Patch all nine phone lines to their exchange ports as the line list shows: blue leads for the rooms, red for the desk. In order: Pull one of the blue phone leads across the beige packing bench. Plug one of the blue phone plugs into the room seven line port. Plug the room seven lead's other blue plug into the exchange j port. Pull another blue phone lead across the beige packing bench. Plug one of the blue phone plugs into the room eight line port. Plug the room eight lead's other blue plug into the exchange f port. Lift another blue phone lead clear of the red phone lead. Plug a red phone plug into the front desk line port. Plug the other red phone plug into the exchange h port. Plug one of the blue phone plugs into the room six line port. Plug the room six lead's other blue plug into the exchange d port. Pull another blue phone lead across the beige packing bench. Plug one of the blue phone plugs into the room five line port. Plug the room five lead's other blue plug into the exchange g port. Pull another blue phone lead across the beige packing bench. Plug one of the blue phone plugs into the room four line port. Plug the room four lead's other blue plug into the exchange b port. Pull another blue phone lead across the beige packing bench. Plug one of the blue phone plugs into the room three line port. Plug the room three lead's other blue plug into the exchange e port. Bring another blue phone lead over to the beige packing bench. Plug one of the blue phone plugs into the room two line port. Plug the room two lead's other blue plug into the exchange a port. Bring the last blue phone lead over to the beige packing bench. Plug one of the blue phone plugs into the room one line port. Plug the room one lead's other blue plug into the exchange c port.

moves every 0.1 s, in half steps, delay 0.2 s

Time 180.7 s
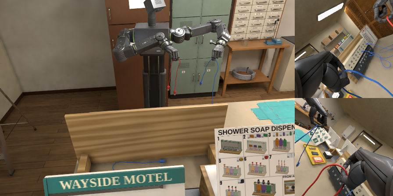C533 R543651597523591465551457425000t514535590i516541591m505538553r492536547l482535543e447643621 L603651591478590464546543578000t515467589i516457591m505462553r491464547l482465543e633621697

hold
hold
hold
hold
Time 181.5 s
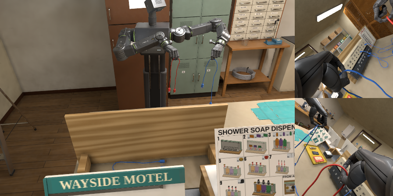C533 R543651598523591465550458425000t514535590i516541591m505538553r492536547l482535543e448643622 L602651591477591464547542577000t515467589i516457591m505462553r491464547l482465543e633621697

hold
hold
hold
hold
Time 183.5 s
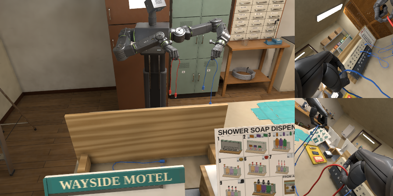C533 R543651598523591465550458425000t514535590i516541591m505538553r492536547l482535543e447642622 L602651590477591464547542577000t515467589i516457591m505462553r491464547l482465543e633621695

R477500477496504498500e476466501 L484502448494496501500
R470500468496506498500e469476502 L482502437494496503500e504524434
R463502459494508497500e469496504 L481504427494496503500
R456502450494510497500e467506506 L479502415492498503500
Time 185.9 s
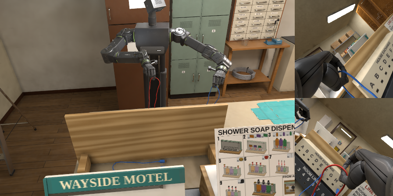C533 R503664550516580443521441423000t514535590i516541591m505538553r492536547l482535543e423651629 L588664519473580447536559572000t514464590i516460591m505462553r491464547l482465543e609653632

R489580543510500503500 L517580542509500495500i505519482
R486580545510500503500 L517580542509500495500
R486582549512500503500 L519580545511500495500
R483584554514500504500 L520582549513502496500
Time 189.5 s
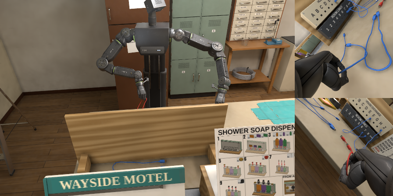C533 R484742617502600494527493404000t514535590i516541591m505538553r492536547l482535543e405679658 L619742581497600494544507589000t514464590i516460591m505462553r491464547l482465543e628660666

R485542555510500503500 L524540551511500493500
R486530545508500501500 L517530540
R493516525t503513491i503489490m500500502r500499501l500500501 L507516523t503488491i503511489m500500502r500500501l500500501
Rt501498498i500505498m500499506r500498505l500499503 L503506510502500498500t501504498i500495498m500500504r500502505l501501504
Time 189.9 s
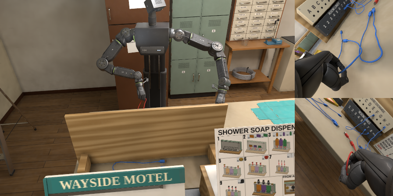C533 R482747624500600498527498404000t514535590i516541591m505538553r492536547l482535543e404681661 L622747588499600498545502590000t514464590i516460591m505462553r491464547l482465543e628660668

R498502504t500487501i498517501m500499505l500499504 Lt500515501i498482500m500502507r500503506l501503505
Rt500485502i498518501m500499507 Lt500517502i497481501m500501507r500501507l501502506
Rt500487503r500500502 Lr500500504
Rt500494500r500500502l500500501 Lm500499503
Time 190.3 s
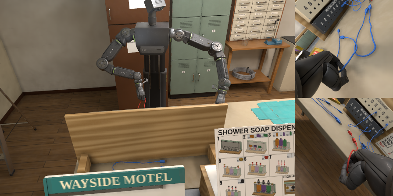C533 R482749626500600500527500404001t514529590i516550591m505536558r492534551l482534546e404681661 L623749590500600500545500590000t514463588i517458589m506464558r492467552l482467547e628660668

Rl500500501 Lr500500501l500500501
Rr500500503l501499503
hold
Rl500500501
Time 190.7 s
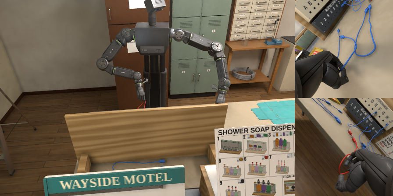C533 R482749626500600500527500404015t514520591i514559591m505536562r492534553l481534548e404681661 L623749590500600500545500590000t514462589i516457590m506463562r492466555l482467550e628660668

Rl500500501
hold
hold
hold
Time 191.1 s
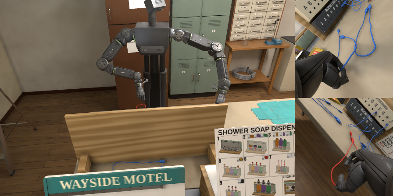C533 R482749626500600500527500404015t514520590i514559591m505536562r492534555l482533550e404681661 L623749590500600500545500590000t514462589i516457590m506463562r492466555l482468550e628660668

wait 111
Lt501512502i499490502
Lt500517502i498485502
Lt499523502i497479502
Lt499528503i496474502
Lt498533507i496468507
Lt498533508i496467509
hold
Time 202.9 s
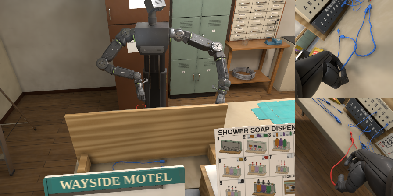C533 R482749626500600500527500404015t514520590i514559591m505536562r492534555l482533550e404681661 L623749590500600500545500590000t514462589i516457590m506463562r492466555l482468550e628660668

Lt500520503
Lt501507501
hold
hold
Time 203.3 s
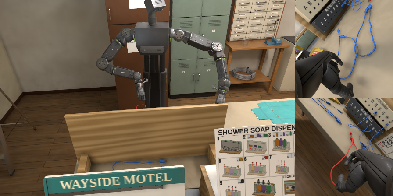C533 R482749626500600500527500404015t514520590i514559591m505536562r492534555l482533550e404681661 L623749590500600500545500590039t512495598i512425599m506463562r492466555l482468550e628660668

hold
R500486502 L498484502t499497495i500504495
R500470502500498502500 L496466501t500491493i501509493
R504448502494486503500 L488434500496504498500t500489493i501511493
R506436503487474506500 L476412501493508493500t501490496i501510497
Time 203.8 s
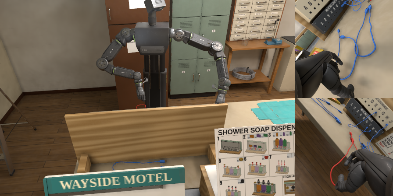C533 R482747626500600500527500404015t514520590i514559591m505536562r492534555l482533550e403680661 L623747590500600500545500590034t513493594i513429595m506463562r492466555l482468550e629658668

R509442505481466508500e486472486 L451412502486512484500i500502499
R509458505481462510500 L429426501481516477500t501493498i501506498m500500499r500500499l500499499
R509472505481460510500 L413440499477522475500t500501500i500502500m499500500r500500501l500499500
R510480503481460510500 L407446498475524475500t500500501i500504500
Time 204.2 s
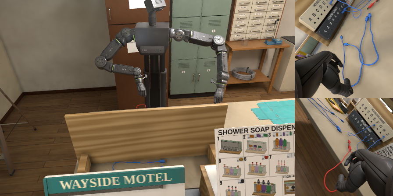C533 R483737626496599490543493410015t514520590i514559591m505536562r492534555l482533550e401676659 L617733589509599493550502587020t514483590i514437591m506463562r492466555l482467550e632646671

R510484503479460507500 L405450498475524473500t500500501i500501501m500500501r500500501l500500501
R509486505479460507500 L405450500473524472500i500502500
R511486505477456509500 L393444499468528466500t500500499i500501500
R511486505474448513500e491474489 L379436497463532461500t500497499i500504499r500500499
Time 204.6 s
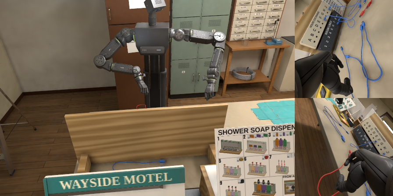C533 R485734626495597477564485425015t514520590i514559591m505536562r492534555l482533550e399673659 L601724588523595477562504578017t514482591i514441591m505463563r492466556l482467550e633642672

R513488506470442514500e492470485 L370430496459534459500t500499500i500499500
R514488504470440514500 L372430494459534459500i500499500
R514488504470440514500 L394442497466528465500
R514488504470438512500 L422456498475520475500
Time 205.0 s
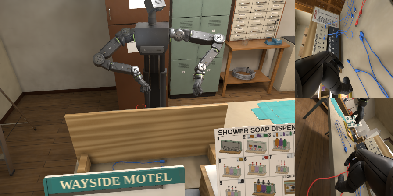C533 R488732626498591459586481453015t514520590i514559591m505536562r492534555l482533550e398669657 L581713586537579451577503563016t514480590i514441591m505463563r492466555l482467550e632648670

R514488504468438512500 L454474500486512486500
R513490506468438514500
R513490506470440514500e501462474 L494496503498502498500
R512490503470440514500e506458469 L500500502
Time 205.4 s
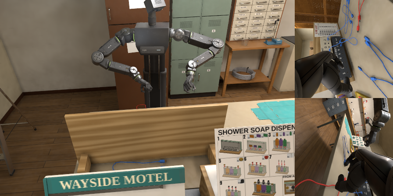C533 R491729626509582444598484491015t514520590i514559591m505536562r492534555l482533550e397664654 L570707585540569440583500556016t514481591i514441591m505463563r492466555l482467550e630654667

R512490502470440514500
R510490501472442513500
R510492503476452511500
R506494503483466508500
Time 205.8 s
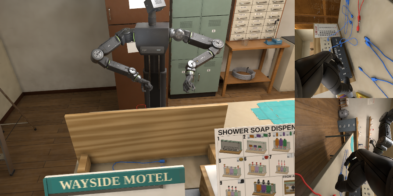C533 R494727626524572435596494528015t514520590i514559591m505536562r492534555l482533550e398657649 L570707585541568440583500556016t514481591i514441591m505463563r492466555l482467550e630655667

R504496502491480505500
hold
hold
hold
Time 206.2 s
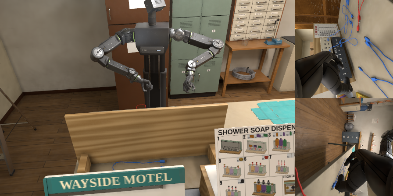C533 R495727626532568434590500544015t514520590i514559591m505536562r492534555l482533550e399654647 L570707585541569440583500556016t514481591i514441591m505463563r492466555l482467550e630655667

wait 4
L500500502
hold
hold
hold
R498498502498500500500 B502500501
B508500503
B518500507
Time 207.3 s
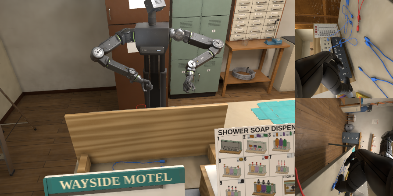C533 R495727626532569435590500544015t514520590i514559591m505536562r492534555l482533550e399653646 L570707585541569440583500556016t514481591i514441591m505463563r492466555l482467550e630655667

B528500511
B538501515
B546501518
R500502498 B552501520
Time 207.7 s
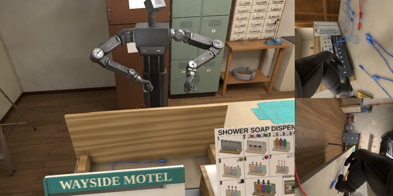C533 R496726618534568435589500546015t514520590i514559591m505536562r492534555l482533550e400653632 L573707579542568440582500558016t514481591i514441591m505463563r492466555l482467550e630655659

B555501521
R500500502 B556502522
B555502522
B553501521
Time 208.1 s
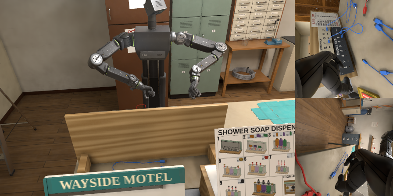C533 R500727594537568437586500551015t514520590i514559591m505536562r492534555l482533550e403654603 L579707560546569443578500563016t514481591i514441591m505463563r492466555l482467550e631655644

L499498504 B548501519
B541501516
B532500512
B522500509
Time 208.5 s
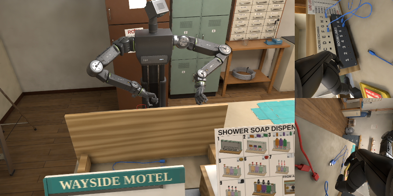C533 R505727572541568440583500556015t514520590i514559591m505536562r492534555l482533550e408654576 L586707542549569446574500567016t514481591i514441591m505463563r492466555l482467550e633655631

B512500505
hold
hold
hold
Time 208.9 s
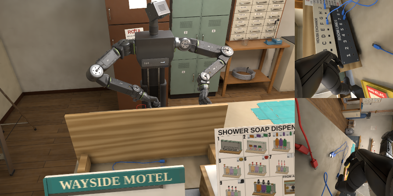C533 R508727564542568440581500558015t514520590i514559591m505536562r492534555l482533550e410654568 L589707536550569447573500569016t514481591i514441591m505463563r492466555l482467550e634654627

hold
hold
hold
hold
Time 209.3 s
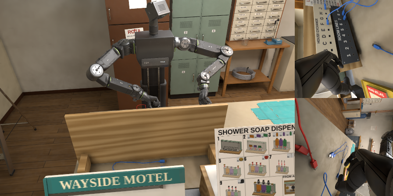C533 R508726564542568440581500558015t514520590i514559591m505536562r492534555l482533550e410654569 L589707537550568447573500569016t514481591i514441591m505463563r492466555l482467550e634655627

hold
R499508504
R499518504
R499540504
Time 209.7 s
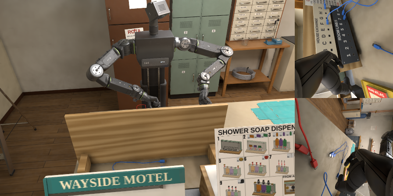C533 R508727564542568440581500558015t514520590i514559591m505536562r492534555l482533550e410654569 L589707537550569447573500569016t514481591i514441591m505463563r492466555l482467550e634655627

R499556506
R499568510
R499568510
R497556508
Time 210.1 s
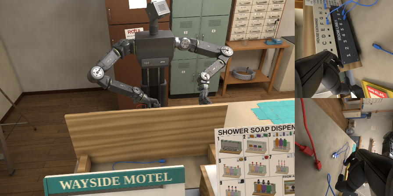C533 R508734564543568440581500558015t514520590i514559591m505536562r492534555l482533550e410662571 L589707536550569447573500569016t514481591i514441591m505463563r492466555l482467550e634655627

R497540506
R498522504
hold
hold
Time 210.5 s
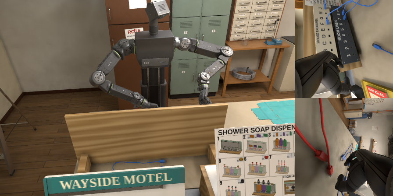C533 R508743565543568440581500558015t514520590i514559591m505536562r492534555l482533550e411669575 L589707536550569447573500569016t514481591i514441591m505463563r492466555l482467550e634655627

hold
R502508496
R507520493
R509536489
